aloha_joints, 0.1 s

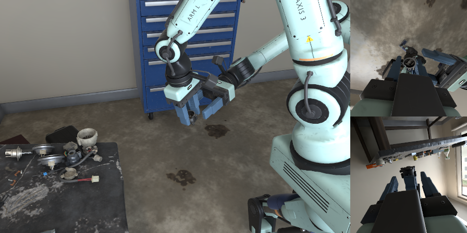R joints -18 73 34 90 43 32 55, 168 357 101, -48 84 -25, -87 -48 7, 63. L joints 36 -2 -14 127 8 43 -22, 147 385 98, 6 -26 -96, 59 -77 24, 39. Torso joints 274. Camera -449 584 532, 79 -21 -57, -25 -97 0
[0.623, -0.028, -0.248, 2.223, 0.139, 0.754, -0.382, 0.42, -0.308, 1.274, 0.602, 1.562, 0.757, 0.552, 0.963, 0.67, 0.274]

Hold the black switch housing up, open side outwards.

[0.623, -0.028, -0.248, 2.223, 0.139, 0.754, -0.382, 0.26, -0.343, 1.317, 0.608, 1.527, 0.765, 0.527, 0.959, 0.67, 0.274]
